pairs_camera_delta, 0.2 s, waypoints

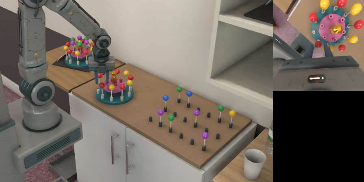R -156 -46 1658, -4 76 65, 99 -4 11, 36. Base. Camera 976, 1 -85 -53

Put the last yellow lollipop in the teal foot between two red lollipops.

position x=+66 y=-31 z=-45 rotation rx=+2.3 ry=+12.6 rz=+5.6 | base forward=+0 left=+0 turn_left=+0.0
